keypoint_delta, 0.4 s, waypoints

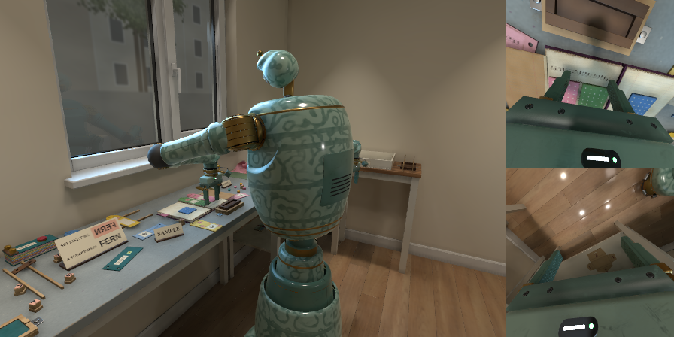R 574 476 1557, 0 100 0, -73 0 -68, 110. L -189 456 1220, 1 100 -1, -47 0 -88, 68. Base. Camera 1268, 0 24 97, 100 0 0

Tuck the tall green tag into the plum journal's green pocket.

R500500500500500500500500500 L482509510499500501499499501 B500500500
